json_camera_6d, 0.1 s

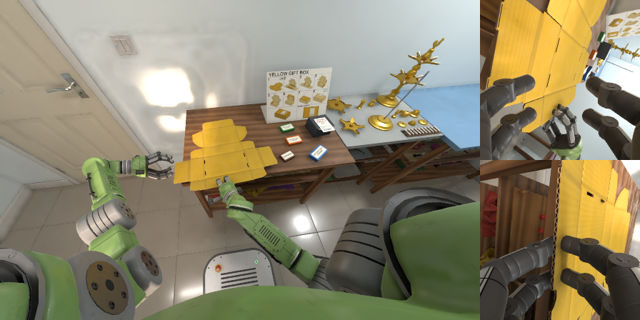R -82 114 760, -33 -21 92, -24 -93 -30, 0, tips 18 -6 146, 18 8 146, -18 7 146, -18 -7 145. L -332 26 754, 84 -2 54, 27 -85 -46, 48, tips 18 32 147, 18 -32 147, -18 -32 147, -18 32 147. Base. Head -8 55. Camera 1519, 0 -57 -82
{"right": {"position": [-0.082, 0.114, 0.760], "rotation": [-0.914, 0.317, -0.253, -0.239, -0.925, -0.295], "gripper": 0.000, "thumb": [0.018, -0.006, 0.146], "index": [0.018, 0.008, 0.146], "middle": [-0.018, 0.007, 0.146], "ring": [-0.018, -0.007, 0.145]}, "left": {"position": [-0.332, 0.026, 0.754], "rotation": [-0.470, -0.529, 0.706, 0.270, -0.848, -0.455], "gripper": 0.048, "thumb": [0.018, 0.032, 0.147], "index": [0.018, -0.032, 0.147], "middle": [-0.018, -0.032, 0.147], "ring": [-0.018, 0.032, 0.147]}, "base": [0.000, 0.000, 0.000], "head": [-0.141, 0.959]}

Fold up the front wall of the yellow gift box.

{"right": {"position": [-0.070, 0.107, 0.711], "rotation": [-0.881, 0.367, -0.300, -0.314, -0.926, -0.210], "gripper": 0.000, "thumb": [0.018, 0.016, 0.133], "index": [0.018, -0.024, 0.126], "middle": [-0.018, -0.023, 0.126], "ring": [-0.018, 0.023, 0.126]}, "left": {"position": [-0.332, 0.026, 0.754], "rotation": [-0.471, -0.530, 0.706, 0.271, -0.848, -0.456], "gripper": 0.048, "thumb": [0.018, 0.032, 0.147], "index": [0.018, -0.032, 0.147], "middle": [-0.018, -0.032, 0.147], "ring": [-0.018, 0.032, 0.147]}, "base": [0.000, 0.000, 0.000], "head": [-0.141, 0.959]}
